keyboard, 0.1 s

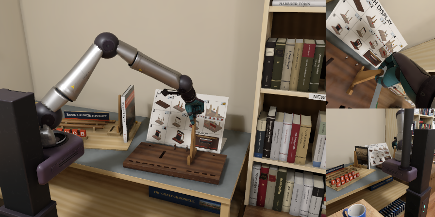R 139 579 1359, 16 99 -7, 34 1 94, 12, tips 14 27 124, 16 63 126, 7 45 63, -10 43 56, -22 40 53. Base. Camera 802, 0 36 93, 100 1 0

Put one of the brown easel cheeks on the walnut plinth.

> a4 r14 w4 z11 thumb 0 3 0 middle 0 0 -1 ring 0 1 0 little 1 0 2
